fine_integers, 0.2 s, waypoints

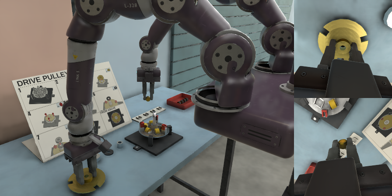R 478 -15 984, 2 1 -100, 70 72 2, 19. L 366 378 868, -1 -1 -100, 0 -100 1, 34. Base. Camera -162 676 1344, 64 -68 -36, -73 -68 0
47810,-1515,98433,11785,28969,178,1864,36604,37791,86832,31362,68,-109,3354,0,0,0

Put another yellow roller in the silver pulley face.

42583,-92,99356,4983,30985,-41,987,36673,37776,86908,31376,65,-107,42,1,3,1
